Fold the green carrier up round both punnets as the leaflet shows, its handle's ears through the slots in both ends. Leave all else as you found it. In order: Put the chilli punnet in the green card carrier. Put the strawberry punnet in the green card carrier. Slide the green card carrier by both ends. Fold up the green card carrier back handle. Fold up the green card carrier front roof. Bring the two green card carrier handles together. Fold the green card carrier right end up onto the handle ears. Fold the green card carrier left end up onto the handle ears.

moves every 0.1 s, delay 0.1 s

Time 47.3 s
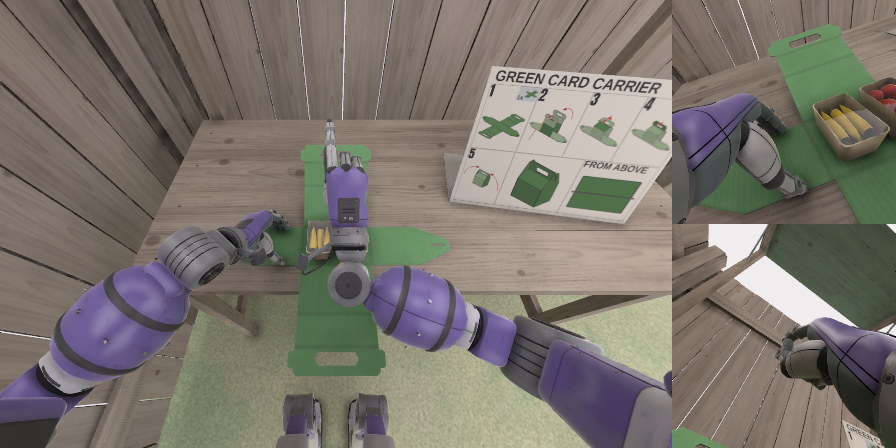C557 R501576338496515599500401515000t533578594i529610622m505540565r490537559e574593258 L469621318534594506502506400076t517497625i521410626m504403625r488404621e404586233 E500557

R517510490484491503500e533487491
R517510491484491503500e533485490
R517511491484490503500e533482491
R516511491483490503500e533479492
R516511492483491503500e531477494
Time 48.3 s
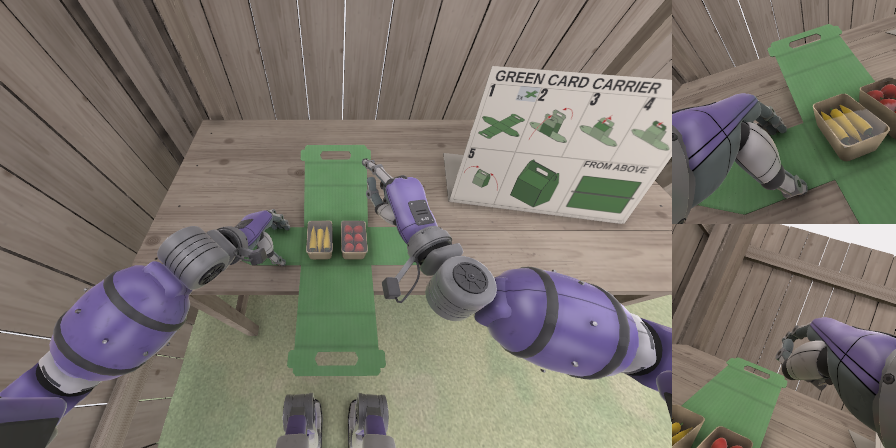C557 R519590327461566564494429570000t533578594i529610622m505540564r491538559e608571250 L469621318534594506502506400076t517497625i521410626m504403625r488404621e404586234 E500557

R517512492484490504500
R517513490484490504500
R517514488484491504500
R516514485484491505500
R515515481485490507500
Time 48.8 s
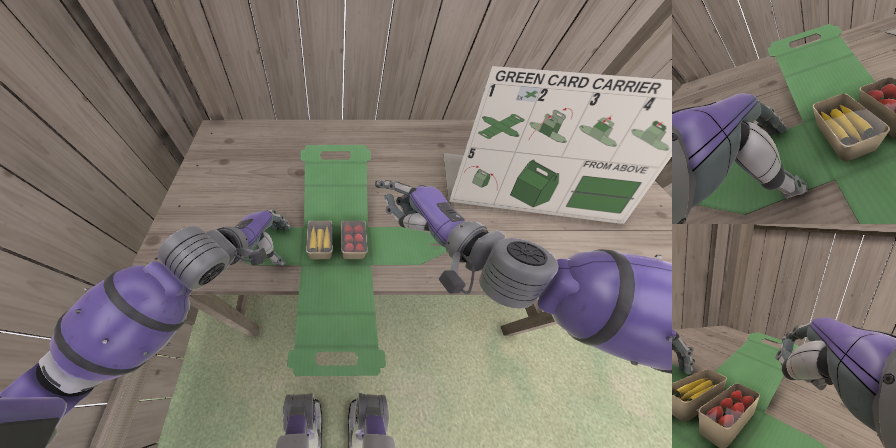C557 R527597320448578534484452586000t533578594i529610622m505540564r491538559e619554246 L469621318534594506502506400076t517497625i521410626m504402625r488404621e404586234 E500557

R515517475486491509500
R512517471488492510500
R507513473492495508500
R503509478496497507500
R500507481498498506500
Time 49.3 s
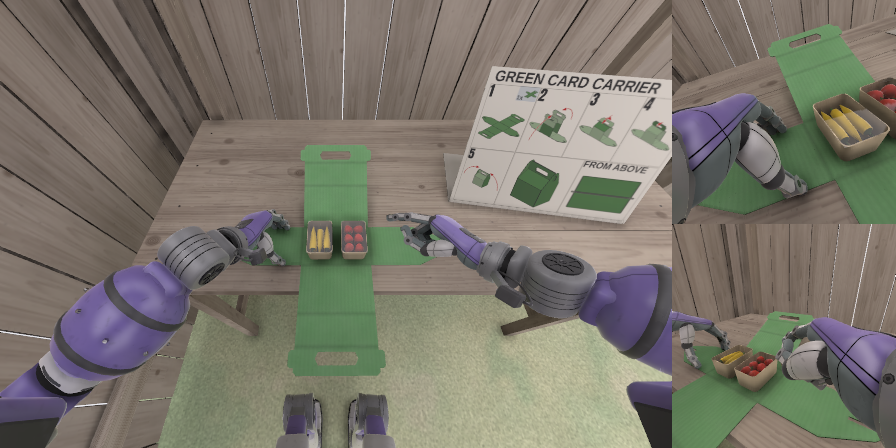C557 R533605306433574507477470592000t533578594i529610622m505540564r491538559e623547237 L469621318534594506502506400076t517497625i521410626m504402625r488404621e404586234 E500557

R502508481499499506500
R502507481499500506500
R501509473500500508500e484524452
R499511462501501512500
R499513454501502514500 Lr500502500
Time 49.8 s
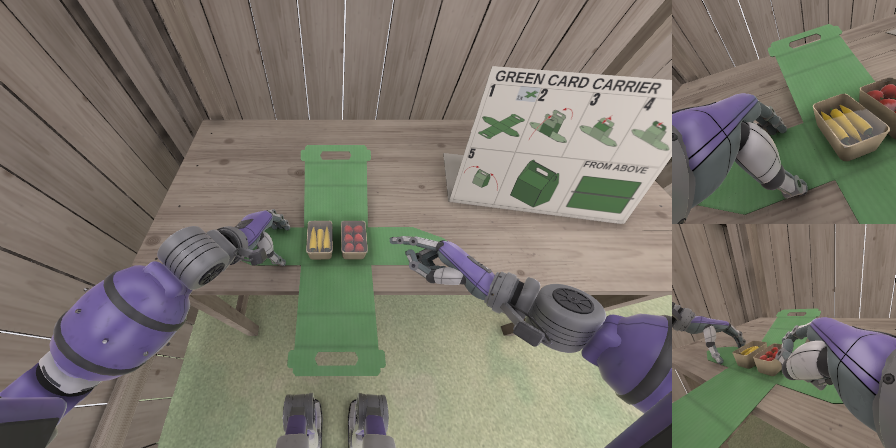C557 R533608296425566504478469593000t533578594i529610622m505540564r491538559e619557218 L469621318534594506502506400076t517497625i521410626m504403625r488404621e404586234 E500557

R498514450502502515500
R498519449502502517500
R497527454501500519500
R496535462500498520500
R495543472499496520500e469534507 L500502500
